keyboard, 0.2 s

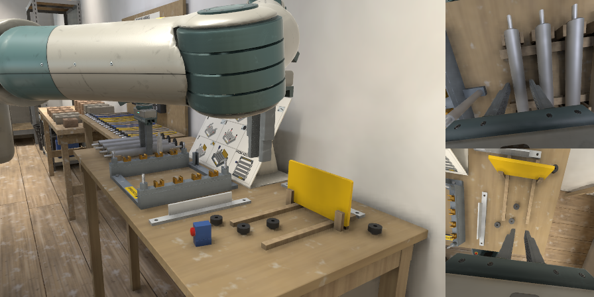R 76 181 689, 0 100 0, 52 0 -85, 26. L -299 343 1342, 0 100 0, -53 0 85, 52. Base. Camera 375, 0 24 97, 100 -1 0

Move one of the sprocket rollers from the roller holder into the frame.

L> f2
